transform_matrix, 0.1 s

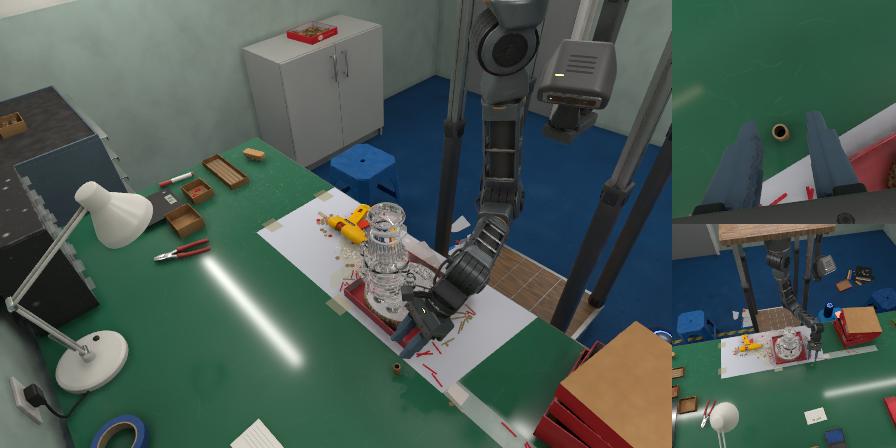R 747 140 90, 57 -23 -79, -36 -93 1, 36. Camera 1151 501 930, -44 -61 -66, -76 65 -9
matrix: 0.735 -0.362 0.574 0.747 -0.278 -0.932 -0.232 0.140 0.619 0.011 -0.786 0.090; gripper: 0.036

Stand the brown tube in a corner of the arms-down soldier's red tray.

matrix: 0.735 -0.362 0.574 0.750 -0.278 -0.932 -0.232 0.141 0.619 0.011 -0.785 0.084
